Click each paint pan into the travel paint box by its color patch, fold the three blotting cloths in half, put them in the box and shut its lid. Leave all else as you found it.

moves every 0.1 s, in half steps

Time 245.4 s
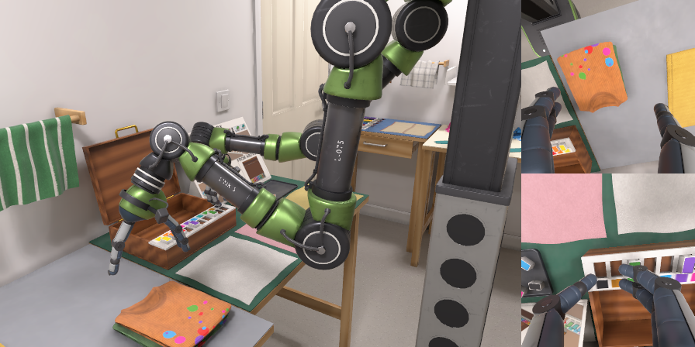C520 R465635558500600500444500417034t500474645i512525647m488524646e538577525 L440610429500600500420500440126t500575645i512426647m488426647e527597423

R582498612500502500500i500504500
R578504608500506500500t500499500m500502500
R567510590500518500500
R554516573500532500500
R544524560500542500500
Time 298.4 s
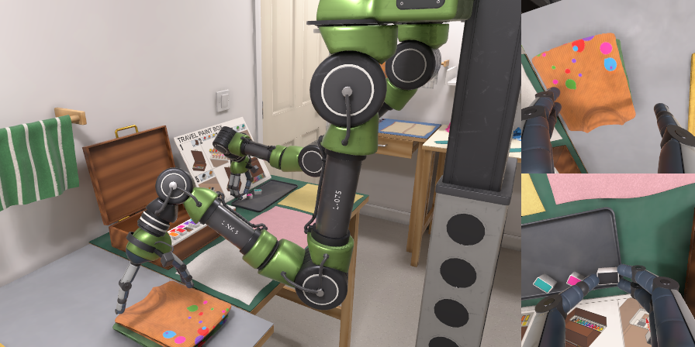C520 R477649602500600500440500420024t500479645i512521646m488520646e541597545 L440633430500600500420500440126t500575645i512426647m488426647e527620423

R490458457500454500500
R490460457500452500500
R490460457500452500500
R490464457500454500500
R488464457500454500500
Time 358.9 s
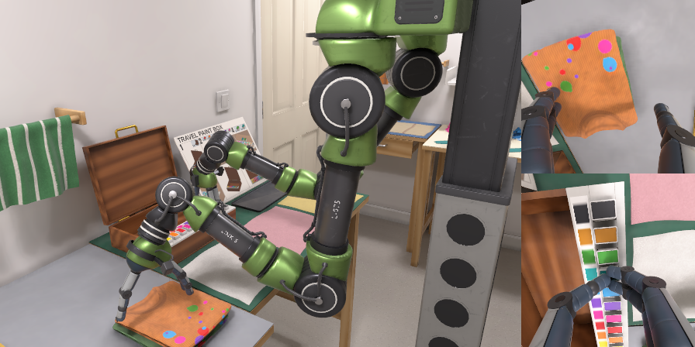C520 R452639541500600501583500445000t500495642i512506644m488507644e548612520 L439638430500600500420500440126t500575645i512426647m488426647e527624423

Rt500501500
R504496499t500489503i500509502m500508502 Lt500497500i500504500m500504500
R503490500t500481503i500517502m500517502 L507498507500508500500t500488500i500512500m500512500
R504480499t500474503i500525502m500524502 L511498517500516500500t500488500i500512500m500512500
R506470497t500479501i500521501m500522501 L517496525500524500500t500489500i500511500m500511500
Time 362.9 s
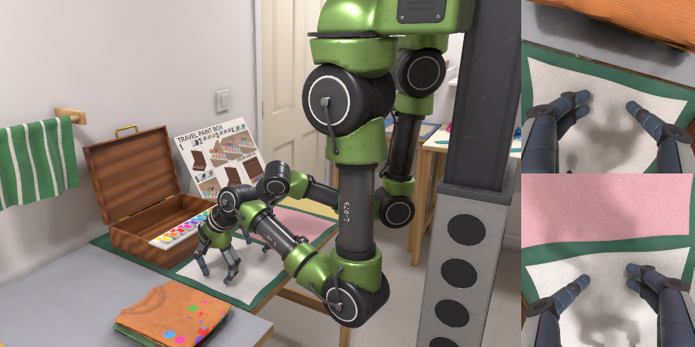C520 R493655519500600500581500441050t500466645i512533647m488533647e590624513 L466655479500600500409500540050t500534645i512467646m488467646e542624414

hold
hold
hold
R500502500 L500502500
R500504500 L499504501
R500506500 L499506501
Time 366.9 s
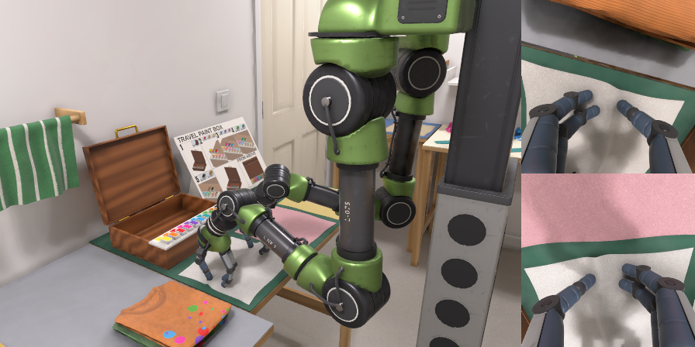C520 R493658519500600500581500441033t500474646i512527647m488521646e590624513 L465658479499600500409499541027t500520646i512470647m488482646e542624414

Ri500499500m500495500
Lm500504500
Rm500495500 Lm500505500
Rm500495500
Rm500495500 Lt500499500m500505500
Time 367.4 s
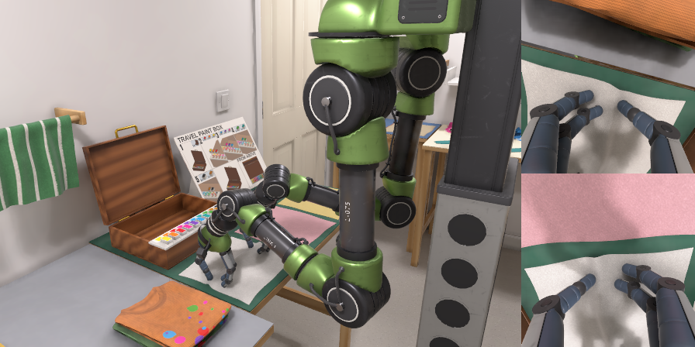C520 R493658519500600500581500441030t500474646i512528647m488515647e590624513 L466658479500600499409500541025t500522645i512472646m488486647e542624414

Rm500495500 L500504500t500496499i500503500m500503499
Rm500495500 Lt500485494i500512497m500512495
Rm500495500 L500504500t500475488i500520494m500520491
Rm500495500 Lt500474487i500523493m500521490
Rm500494500 Li500517494m500515493
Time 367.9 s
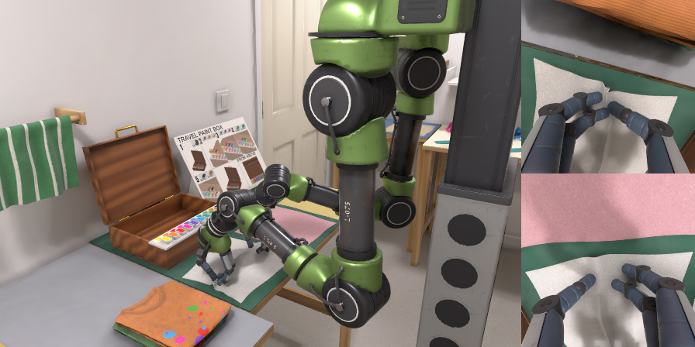C520 R493658519500600500581500441028t500474646i512527647m488511647e590624513 L466658479500600500409500541000t500508640i512485643m488495643e542624414

Rt500511497i500492498m500492497 L501502499t500483492m500516493
Rt500522492i500484495m500484492 Li500513496
Rt500531486i500476492m500476487 L500504500
Ri500480493m500481490 Lt500482491i500514495m500517492
Ri500487496m500484493 L503504500m500518492
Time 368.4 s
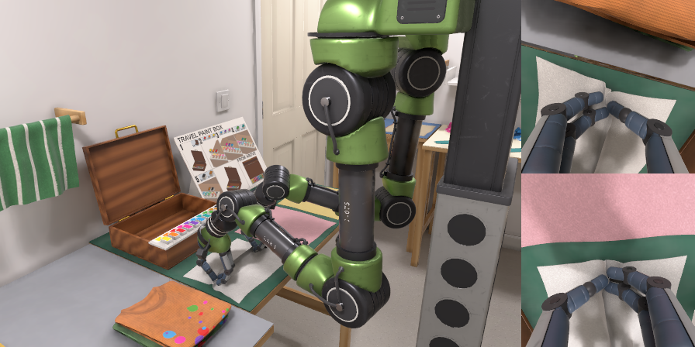C520 R493659519500600500581500441000t500491640i512506640m488501643e590624513 L466658479500600500409500541000t500507641i512486644m488495644e542624414

R503502500t500516492i500493498m500482492
R503504500t500517492 Lt500482490i500514494
R501506501i500494498m500482491 L501506499m500519491
R501508501t500518491i500493498m500481491 Lt500481490
hold
Rt500518490i500492497m500480490 L501504499500500500500
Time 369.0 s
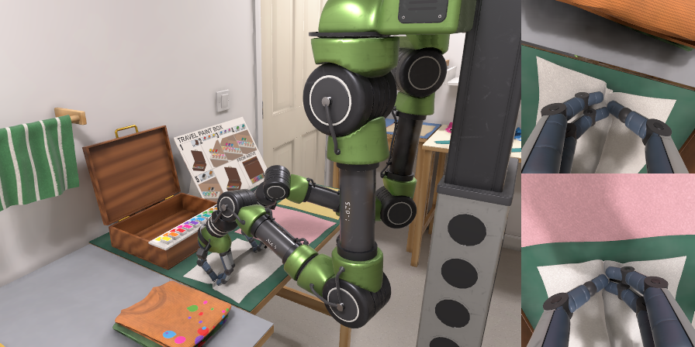C520 R493659519500600500581500442000t500492641i512505642m488500644e590624513 L466658479500600500409500541000t500507641i512486644m488495644e542624414

R503506500t500519490 Li500515494
Rm500480490 L501506499
Ri500492496
hold
R501504501
Rm500480489
R501506501 L501504499
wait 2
R503504500
hold
L501506499
hold
R501506501
Rt500520489
L501504499
hold
R503504500
hold
L503506500
hold
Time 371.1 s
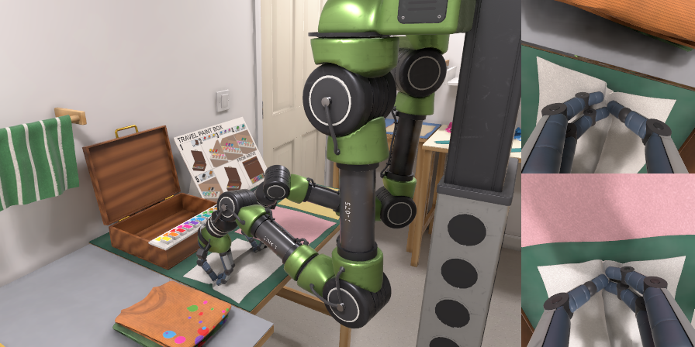C520 R493658519500600500581500441000t500492642i512505642m488500645e590624513 L466658479500600500409500541000t500507641i512486644m488495645e542624414

hold
R501494501 L501494499
R501482501 L501482499
R501468501m500479489 L500470500t500480489m500519490
R500458503500502500500i500491496 L500458500i500514494m500520490
R500450503 L499450501m500522489
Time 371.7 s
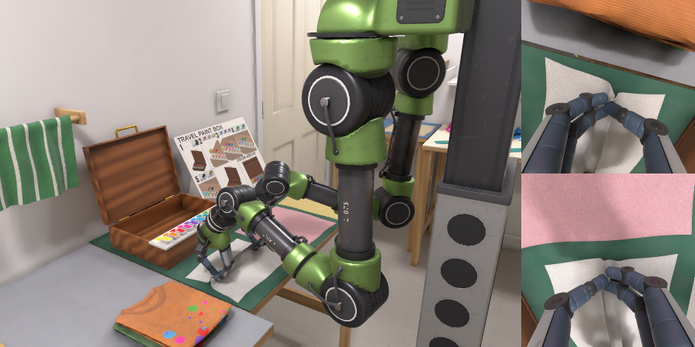C520 R492655519500600500581500441000t500492642i512505642m488500645e589624513 L466655479500600500409500541000t500503640i512491642m488495646e541624415

R497446503 L497446503t500484491
R496442504m500479488 L496444504i500510496
R493440507t500520489 L491440505t500483491i500511496m500522488
R490438509 L488438508
R487438509 L487438509t500483490i500511495
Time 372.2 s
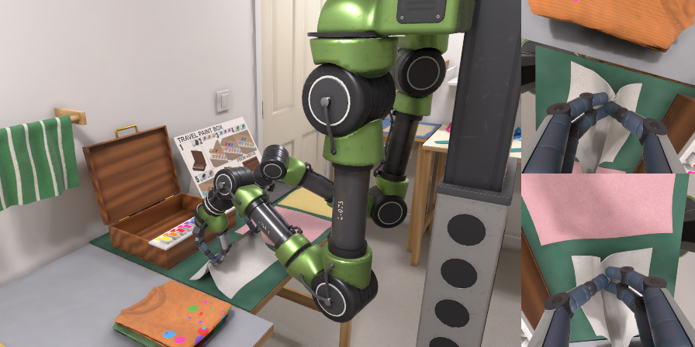C520 R491644520500600500581500441000t500492642i512505642m488500645e584624513 L464644480500600500409500541000t500503641i512492643m488495646e537624419

R484438512 L483438511t500482489i500512494m500523487
R480438513 L480438513
R477440516 L478442515
R475444517 L475444517
R474450519 L472450517t500484490
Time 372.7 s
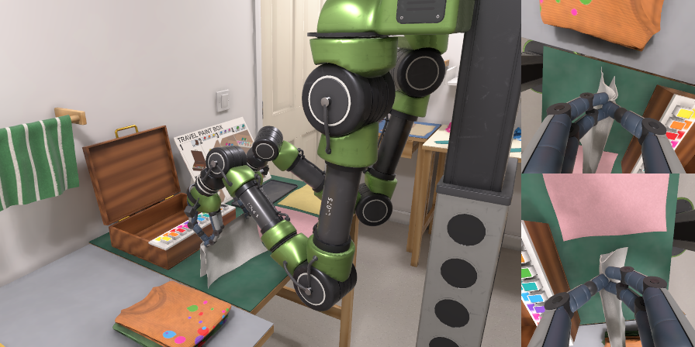C520 R486631523500600500581500441000t500492642i512505642m488500645e573622513 L460631483500600500409500541000t500501640i512492643m488497646e528624428

R472454520 L471454519
R471460521 L471460519
R471464521 L471466519
R474472519 L472472517
R477478516 L477476516
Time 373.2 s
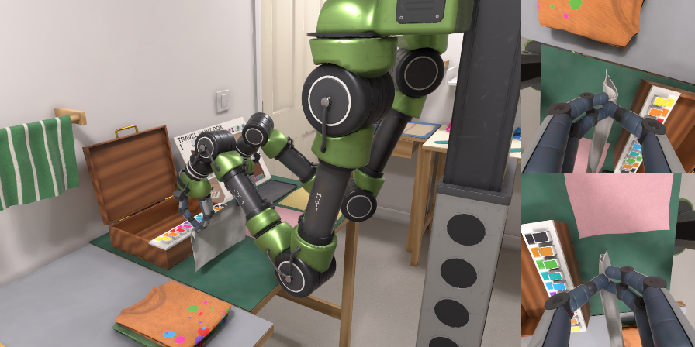C520 R480623528500600500581500441000t500492642i512505642m488500645e563619515 L453623487500600500409500541000t500501640i512492643m488498646e519622436

R485486511 L485484511
hold
hold
L501498499
hold
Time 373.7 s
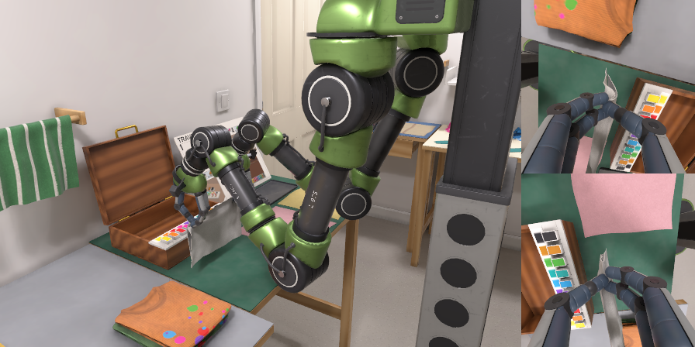C520 R478621529500600500581500441000t500492642i512505642m488500645e561618515 L451621489500600500409500541000t500501640i512492643m488498646e516621438

hold
hold
hold
hold
hold
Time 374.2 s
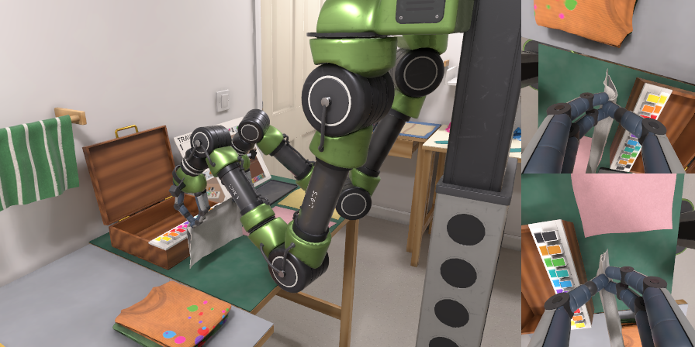C520 R478621529500600500581500441000t500492642i512505642m488500645e561618515 L451621489500600500409500541000t500501640i512492643m488498646e516621438

hold
hold
hold
hold
hold
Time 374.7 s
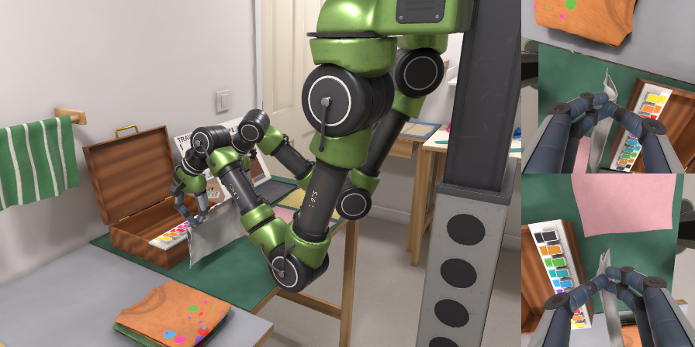C520 R478621529500600500581500441000t500492642i512505642m488500645e561618515 L451621489500600500409500541000t500501640i512492643m488498646e516621438

hold
hold
hold
hold
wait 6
R503510500 L501510499
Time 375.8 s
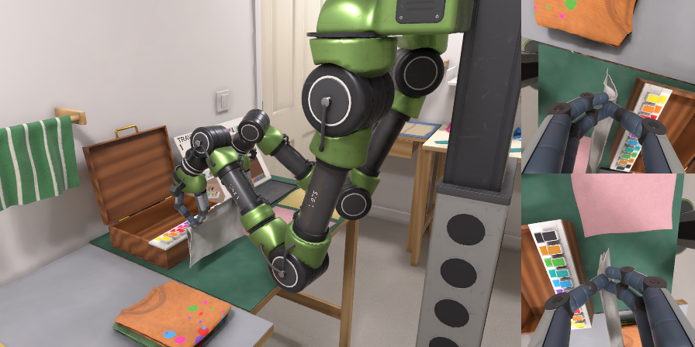C520 R478621529500600500581500441000t500492642i512505642m488500645e561618515 L451621489500600500409500541000t500501640i512492643m488498646e516621438

R504522499 L503524497
R506534497 L504534496
R509538495 L506540495
R514542492 L513542491
R520544489 L519544488
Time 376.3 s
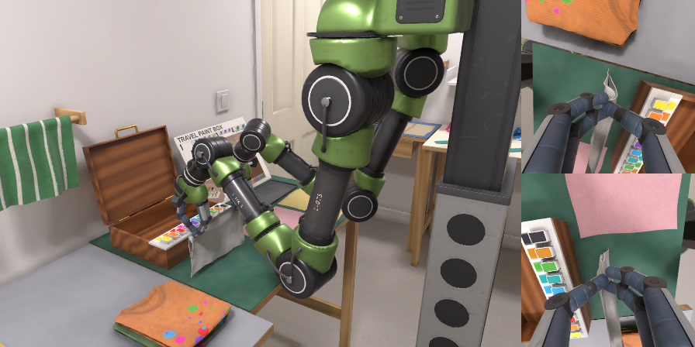C520 R479628528500600500581500441000t500492642i512505642m488500645e565619515 L452629488500600500409500541000t500501640i512492643m488498646e520622434

R529546484 L528544483
R535546479 L535544479
R541544476 L539544475
R544544473 L542544472
R544542473 L545544472
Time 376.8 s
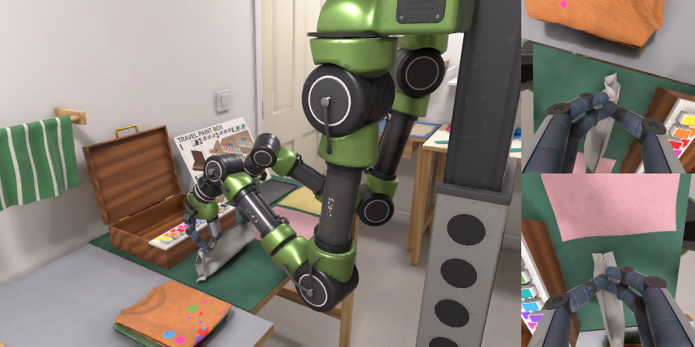C520 R486638523500600500581500441000t500492642i512505642m488500645e576622514 L459638483500600500409500541000t500501640i512492643m488498646e530624426

R545542472 L545542472
R545542472 L545542472
R546542474 L546542471
R545542472 L545542472
R544540473 L542540472
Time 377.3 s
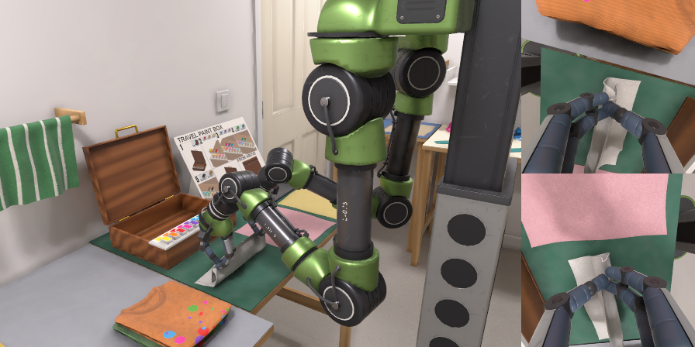C520 R495647518500600500581500441000t500492642i512505642m488500645e588624513 L468647478500600500409500541000t500501640i512492643m488498646e540624415

R542540475 L541538473
R538538476 L539536475
R536534477 L536534477
R533528480 L533530480
R530522483 L531524480
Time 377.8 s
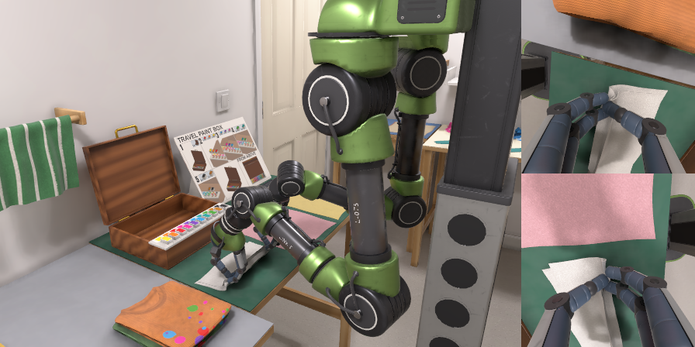C520 R502654513500600500581500441000t500492642i512505642m488500645e597624514 L476654473500600500409500541000t500501640i512492643m488498646e549622407

R529518484 L526518481
R525514485 L523512484
R519510488 L519510488
R513506493
R507504496 L507504496
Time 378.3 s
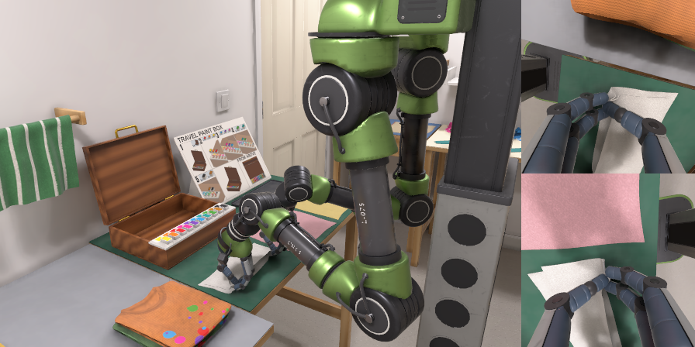C520 R506656511500600500581500441000t500492642i512505642m488500645e602624515 L480657470500600500409500541000t500501640i512492643m488498646e553621402

hold
L501500499
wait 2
Rt500517491i500494497m500483491 Lt500488493i500509496m500517491
Rt500501499i500507502m500503499 Lt500505501i500496501m500499498
Rt500481503i500523504m500523501 Lt500524505i500481503m500480501
Rt500474503i500527504m500529501 Lt500531505i500478503m500472501
Rt500474503i500523503m500527501 Lt500528504i500479503
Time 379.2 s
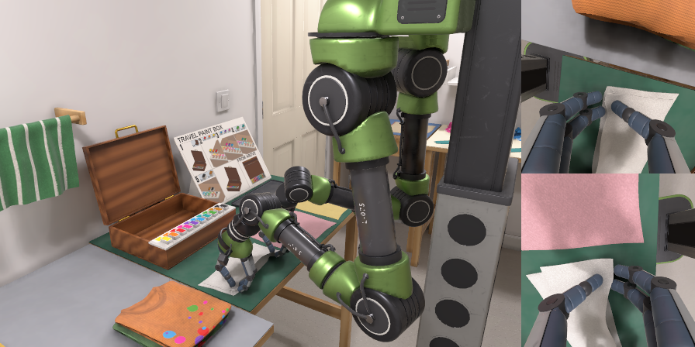C520 R507657510500600500581500441023t500479644i512521646m488515646e603624515 L480657470500600500409500541021t500519644i512479646m488484646e553621402

Rt500487501i500512501m500518500 Li500488501m500483500
Rm500509500 Lm500492500
Ri500501500 Lt500502500
hold
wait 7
R501496499 L501498499
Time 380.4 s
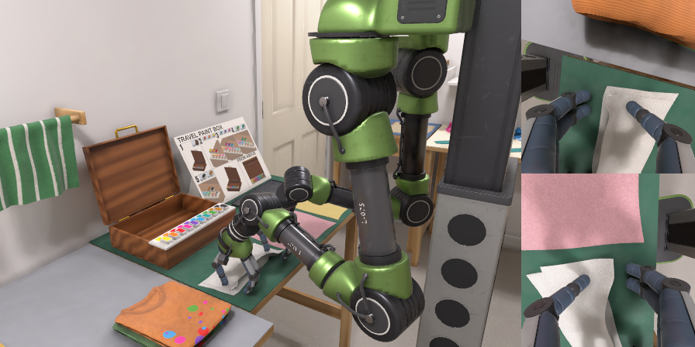C520 R507657510500600500581500441050t500466645i512533647m488533646e603624515 L480657470500600500409500541050t500534645i512467647m488468647e553621402

R501494499 L501494499
R501486499 L501486499
R500480500 L501478499
R500470500 L503470500
R501464501 L503464500
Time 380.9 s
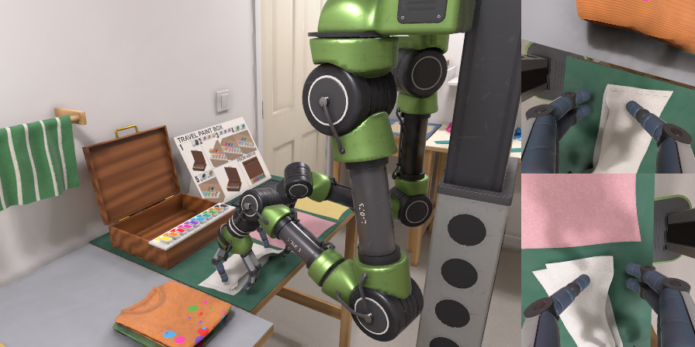C520 R506653510500600500581500441050t500466645i512533647m488533646e602624515 L480653470500600500409500541050t500534645i512467647m488468647e552621402

R503460500 L501460501
R503458500 L500458500
R501460499 L501460499
R501462499 L501462499
R501472499 L501472499
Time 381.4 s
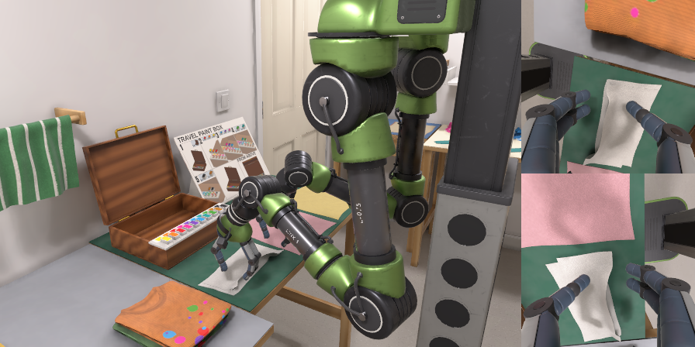C520 R507645510500600500581500441050t500466645i512533647m488533646e599624514 L480645470500600500409500541050t500534645i512467647m488468647e550622404

R501482499 L501482499
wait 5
L501500501
hold
L500500500
R500500500
hold
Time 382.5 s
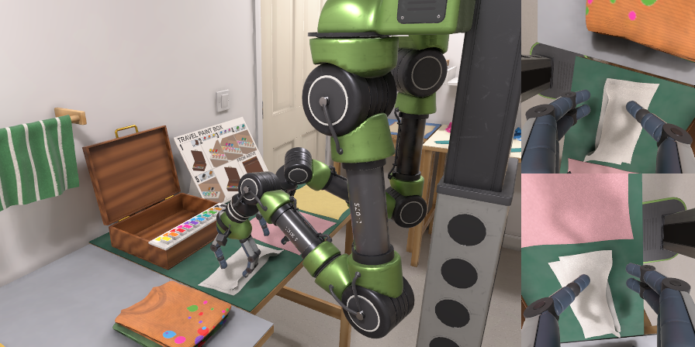C520 R506644510500600500581500441050t500466645i512533647m488533646e598624514 L479644470500600500409500541050t500534645i512467647m488468647e550622405

hold
hold
R494502503
R486504508
R475506515
R470508517
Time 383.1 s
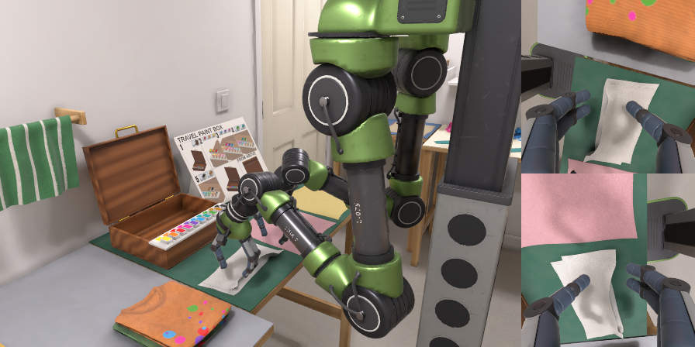C520 R505644511500600500581500441050t500466645i512533647m488533646e596624514 L479644470500600500409500541050t500534645i512467647m488468647e550622405

R467514520
R467522520
R470530517501498501500
R475536515
R483540511
